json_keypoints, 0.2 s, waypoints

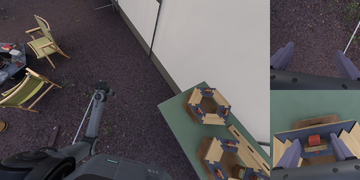R 34 -801 933, 3 5 -100, -89 46 0, 68. L 410 284 876, 0 0 -100, 0 100 0, 94. Base. Camera 214 11 1656, 35 7 -93, 19 -98 0
{"right": {"points": [31.0, -806.2, 1053.0, 73.2, -821.1, 933.3, -4.7, -780.4, 933.0]}, "left": {"points": [410.0, 284.4, 996.2, 410.0, 341.4, 876.2, 410.0, 227.4, 876.2]}, "base": [0.0, 0.0, 0.000]}

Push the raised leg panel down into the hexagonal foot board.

{"right": {"points": [29.9, -805.4, 1053.0, 54.3, -811.1, 933.2, 11.9, -788.9, 933.1]}, "left": {"points": [410.0, 284.5, 996.3, 410.0, 341.5, 876.3, 409.9, 227.5, 876.3]}, "base": [0.1, -0.1, 0.000]}
